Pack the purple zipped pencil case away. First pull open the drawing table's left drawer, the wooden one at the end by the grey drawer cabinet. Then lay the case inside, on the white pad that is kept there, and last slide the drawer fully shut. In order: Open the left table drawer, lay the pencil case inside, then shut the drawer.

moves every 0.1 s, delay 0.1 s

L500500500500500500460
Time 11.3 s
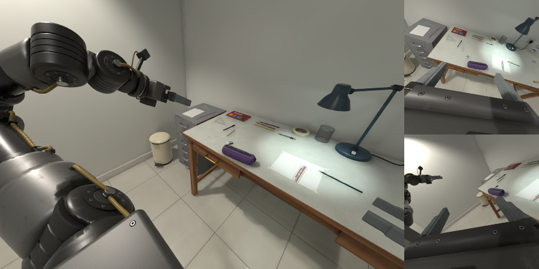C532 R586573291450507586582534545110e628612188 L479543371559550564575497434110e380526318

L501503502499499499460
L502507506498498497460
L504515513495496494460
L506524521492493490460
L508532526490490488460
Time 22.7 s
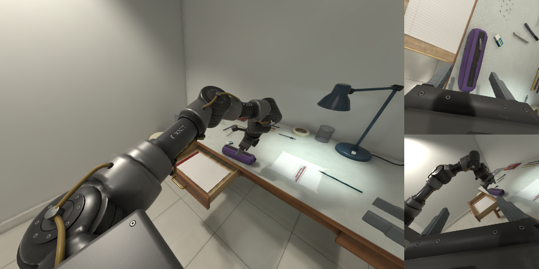C532 R586573291450507586582534545110e628612188 L554623405490590543557469576086e507544354

L499529515
L497529514
L497527513
L498520510
L498514507
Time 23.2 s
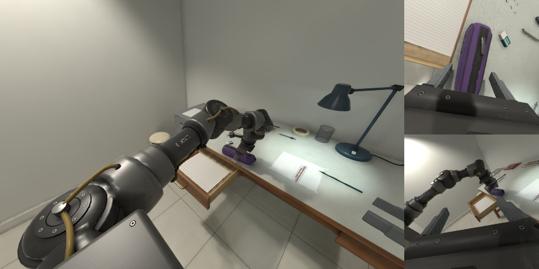C532 R586573291450507586582534545110e628612188 L553637411491590543559470575086e509554354

L499507504
hold
hold
L500499500500500500460
L500500500500500500460
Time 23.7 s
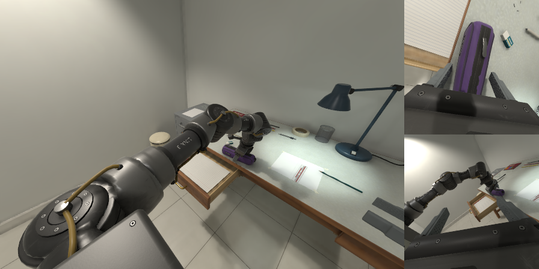C532 R586573291450507586582534545110e628612188 L553640413491589544559469575086e510557353

L500500500500500500460
L500500499500500500460
L500500499500500500490
L500500500500500500490
L500500500500500500490
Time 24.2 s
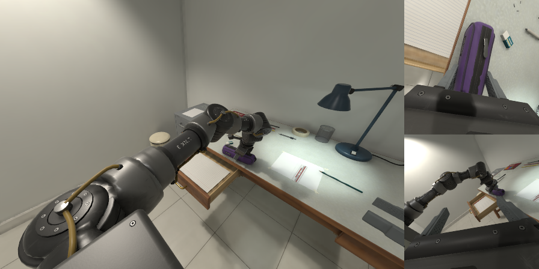C532 R586573291450507586582534545110e628612188 L553639413491589544558469575061e510557353

hold
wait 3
L498493498
L496485497
L492472495
L486465494
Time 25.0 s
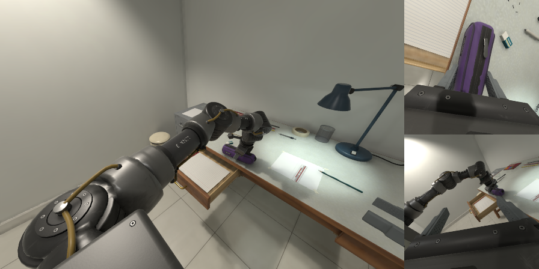C532 R586573291450507586582534545110e628612188 L552637412491589544559469575061e508555354

L473467499500502500500e465468515
L459477507500503500500
L448488512500504500500
L444495513500504500500
L443501511500505500500
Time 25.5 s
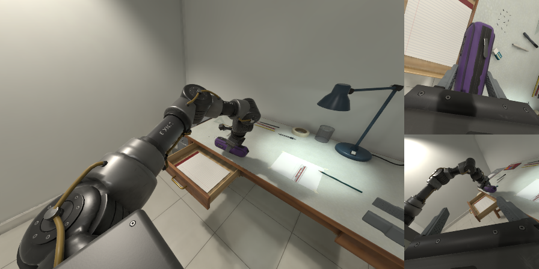C532 R586573291450507586582534545110e628612188 L538625413493589545561469573061e490543362

L443506509500505500500
L447514506500504500500
L452522504499503500500e454508506
L462532500499503500500e464518505
L471538498e471526504
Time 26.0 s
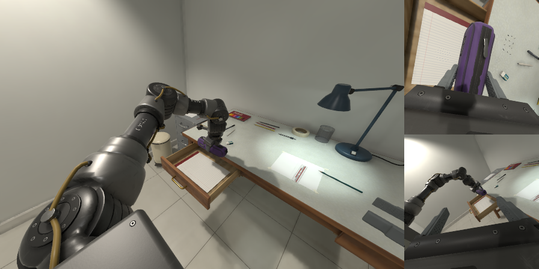C532 R586573291450507586582534545110e628612188 L512630417496589545566469568061e463544368

L480545495
L486546494
L493538494
L496525496
L498512498
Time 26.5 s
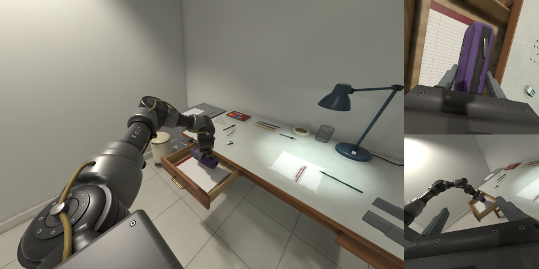C532 R586573291450507586582534545110e628612188 L502650416497590544567469567061e454556369

hold
L500500499
hold
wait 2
L500506499
L500514500
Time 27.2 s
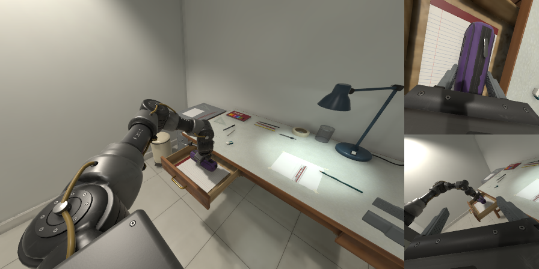C532 R586573291450507586582534545110e628612188 L501653415497590544567469567061e454558369

L500523500
L500525500
L500520499
L500512500
L500505500
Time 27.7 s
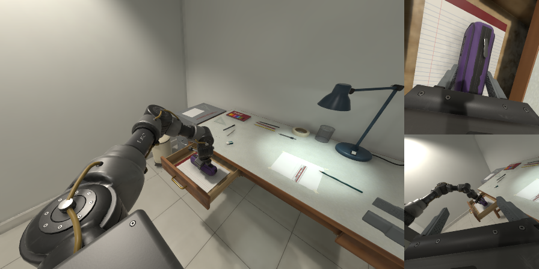C532 R586573291450507586582534545110e628612188 L501663415497590544567469567061e457564369

L500502499501501500521
hold
L500500499500500500500
hold
hold
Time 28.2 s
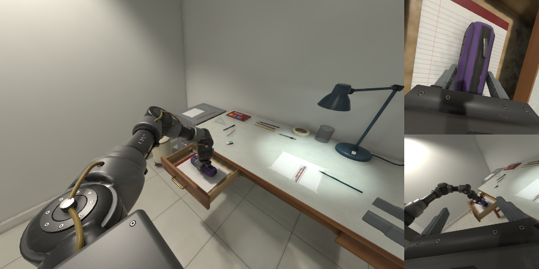C532 R586573291450507586582534545110e628612188 L502665415497589545568469567075e457565369

L500500500
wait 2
L500490500e500492500
L500479500e498484500
L499462499
L496452497500500500460
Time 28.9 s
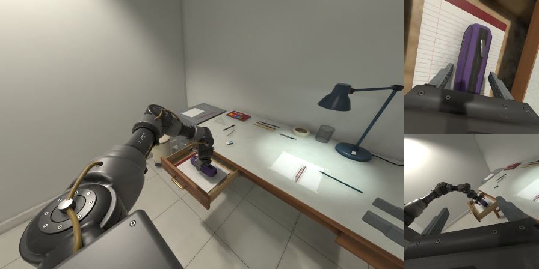C532 R586573291450507586582534545110e628612188 L502661415497589545567469567082e457563369

L490453491502500498460
L482463483503500496460
L472477473505500494460
L464487466506500493500
L459496461507501492500
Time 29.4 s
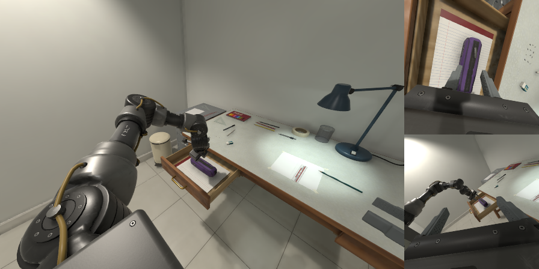C532 R586573291450507586582534545110e628612188 L495642409501587549566463565042e441553368

L458499459508501491500
L458501458508501491500
L459503459507500491500
L464510463506500491500
L470518469506501492500
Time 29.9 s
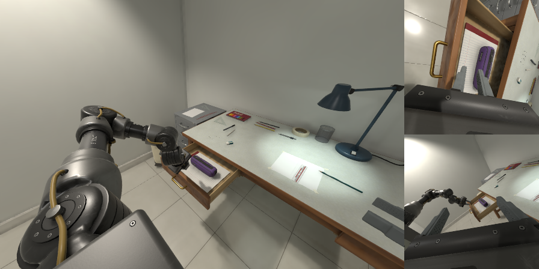C532 R586573291450507586582534545110e628612188 L476642390514579559560446559025e409560356

L478525477505501494500
L484528484504500496500
L490530490503500497500
L493532495
L496534501502501498500
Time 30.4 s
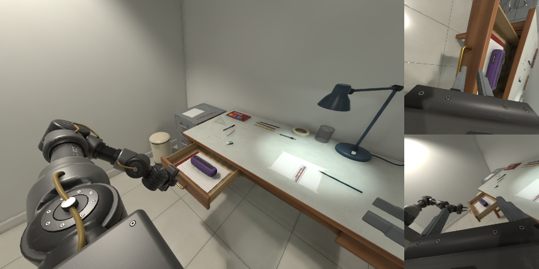C532 R586573291450507586582534545110e628612188 L465653379521573565554436555025e392566344

L500531508e520513515
L503525513e516514510
L505517513
L503511509
L503505505
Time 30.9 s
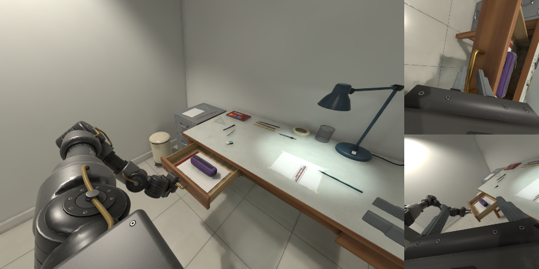C532 R586573291450507586582534545110e628612188 L465666382522572566554435553025e399571349

hold
hold
L500500500500500500476
hold
hold
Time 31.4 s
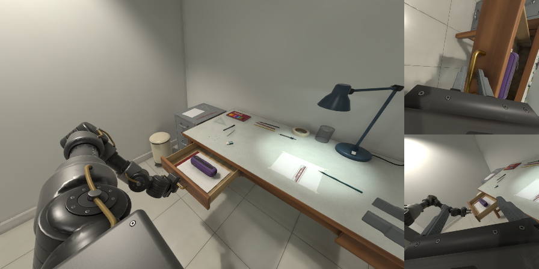C532 R586573291450507586582534545110e628612188 L466668384523572566554434553025e401572350

hold
L500499500
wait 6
L500498500
hold
hold
L504498504
L510498510
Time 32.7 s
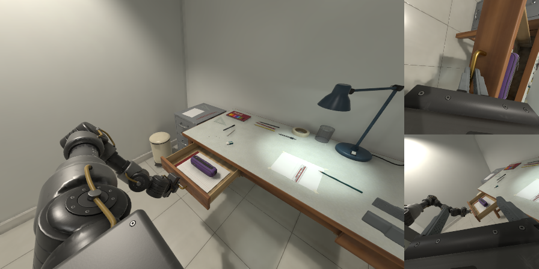C532 R586573291450507586582534545110e628612188 L466668383522572566553435554010e401572350

L521498521
L531498531
L539498538
L542498541
L543498542
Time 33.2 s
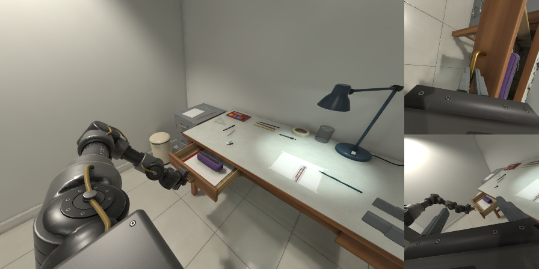C532 R586573291450507586582534545110e628612188 L478668396522573565553435554010e409573355

L543498542
L543498542e543505517
L543498541e544505515
L543498541e546505513
L541498540e544506510
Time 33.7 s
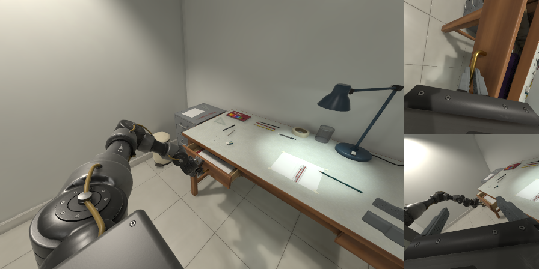C532 R586573291450507586583534545110e628612188 L499668416522573565553435554010e429576364

L535498534e540506507
L529498527e532507504
L521498520e526503503
L516498514e520502502
L510498508e512502501
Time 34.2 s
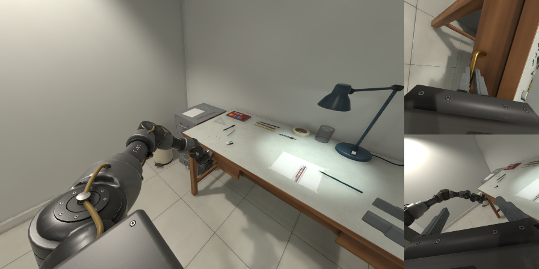C532 R586573291450507586582534545110e628612188 L513668431523573565553435554010e448579367

L507498505
hold
hold
L504498503
hold
hold
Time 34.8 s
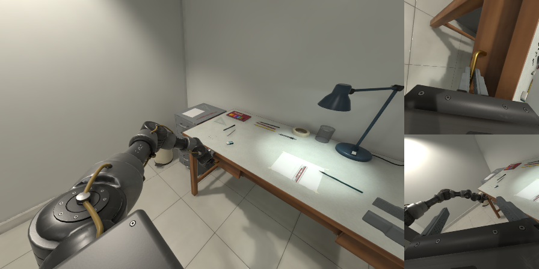C532 R587573291450507586582534545110e629612188 L514668432522573565554435554010e451579367

L504498503502500500512
hold
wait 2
L505498503
L503500502501501500500
hold
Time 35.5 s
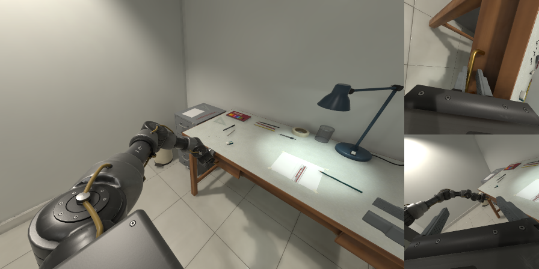C532 R587573291450507586582534545110e628612188 L515667432522572566553435554021e451579367

L502501501
L501499498
L500495494
L496486487500500500540
L491477478500500500540
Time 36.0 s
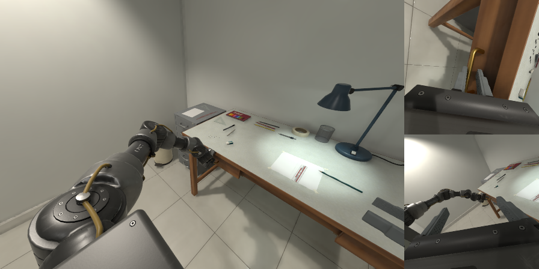C532 R586573291450507586582534545110e628612188 L515666431523572566554434553022e450579367

L488468473500500500540
L488460470500500500540
L488456469500500500540
L489455470500500500540e477476497
L491462474500500501540
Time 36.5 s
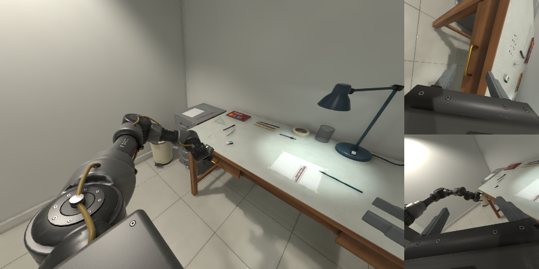C532 R586573291450507586582534545110e628612188 L509648418523571566553434553075e437571367

L494472482500500501528
L496485489
hold
hold
hold
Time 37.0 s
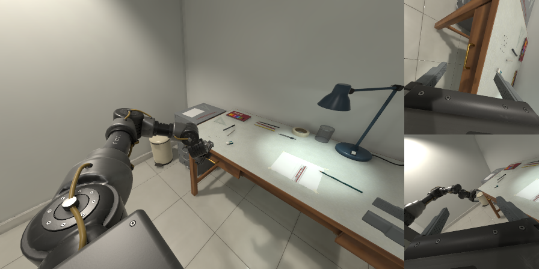C532 R586573291450507586582534545110e628612188 L507639411523572566554434553110e432564366

hold
hold
hold
hold
hold
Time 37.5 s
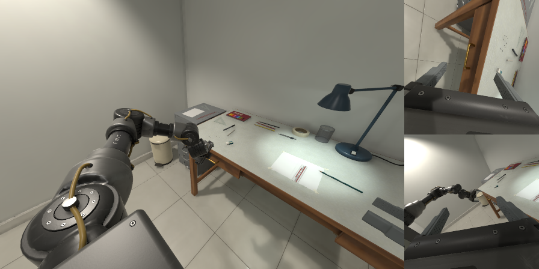C532 R586573291450507586582534545110e628612188 L507639411522572566554434553110e432564366

hold
hold
hold
hold
hold
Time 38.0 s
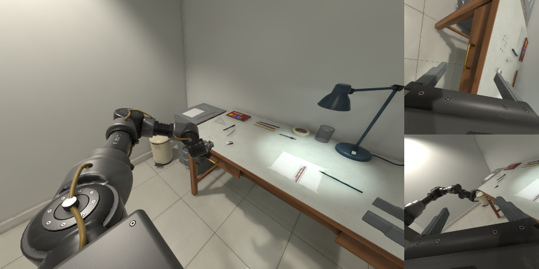C532 R586573291450507586582534545110e628612188 L507639411522572566554434553110e432564366

done
